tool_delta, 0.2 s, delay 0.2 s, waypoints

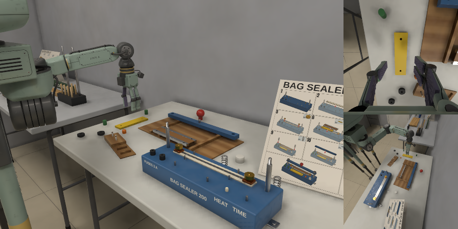R -205 371 1200, 0 100 0, 69 0 -72, 66. Base. Camera 462, -1 33 94, 100 4 0

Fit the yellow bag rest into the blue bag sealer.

R499500547500500501500 B500500500
